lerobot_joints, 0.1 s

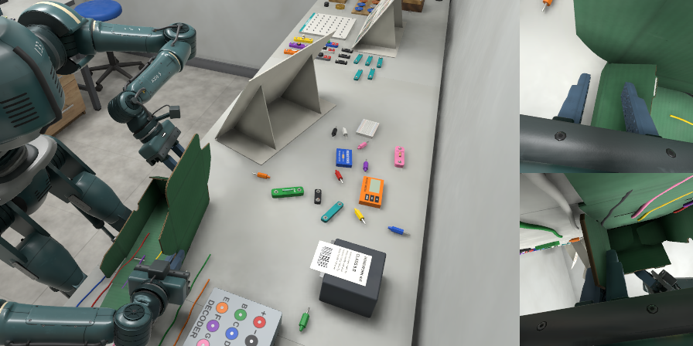R joints 49 49 -63 70 141 -71 82, 496 -186 848, -3 94 -33, -100 -3 0, 2. L joints 84 23 -96 120 43 -90 101, 449 27 908, 62 -2 -78, 1 -100 3, 38. Torso joints 354. Base. Camera 780 -634 1558, -16 72 -68, 98 22 0
{"right_j1.pos": 49.2, "right_j2.pos": 48.9, "right_j3.pos": -62.8, "right_j4.pos": 70.0, "right_j5.pos": 141.3, "right_j6.pos": -71.1, "right_j7.pos": 82.2, "right_grip.pos": 2, "left_j1.pos": 84.0, "left_j2.pos": 22.6, "left_j3.pos": -96.1, "left_j4.pos": 120.0, "left_j5.pos": 42.6, "left_j6.pos": -90.3, "left_j7.pos": 100.5, "left_grip.pos": 34, "t1.pos": 354.0, "forward.pos": 0.0, "left.pos": 0.0, "turn_left.pos": 0.0}

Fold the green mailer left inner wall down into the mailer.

{"right_j1.pos": 49.3, "right_j2.pos": 48.7, "right_j3.pos": -63.1, "right_j4.pos": 69.9, "right_j5.pos": 140.7, "right_j6.pos": -71.3, "right_j7.pos": 82.1, "right_grip.pos": 1, "left_j1.pos": 81.7, "left_j2.pos": 17.6, "left_j3.pos": -99.9, "left_j4.pos": 116.5, "left_j5.pos": 36.4, "left_j6.pos": -92.1, "left_j7.pos": 103.1, "left_grip.pos": 35, "t1.pos": 353.5, "forward.pos": 0.1, "left.pos": 0.0, "turn_left.pos": 0.0}
